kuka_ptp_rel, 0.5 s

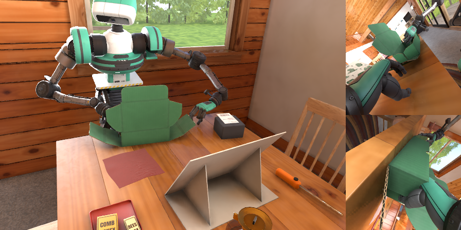R joints 1 40 -32 123 -14 -22 -36, 488 -110 58, 94 -16 -30, 17 99 -2, 0, tips 16 40 124, 26 52 125, 6 51 126, -10 43 56, -22 42 51. L joints 50 65 -60 74 143 -67 -101, 484 291 33, 7 -43 -90, -16 89 -43, 42, tips 15 -18 124, 24 -75 125, 7 -75 125, -10 -40 66, -21 -39 60. Torso joints 222. Base. Camera 1428 -319 607, -80 40 -44, 43 90 4

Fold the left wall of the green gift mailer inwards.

R: PTP_REL {A1 0.07, A2 0.02, A3 -0.05, A4 0.08, A5 0.04, A6 -0.11, A7 -0.03}
R: GRIP(0.4)
L: PTP_REL {A1 5.75, A2 -8.77, A3 -0.36, A4 -3.44, A5 2.70, A6 -10.79, A7 -0.29}
L: GRIP(42.4)
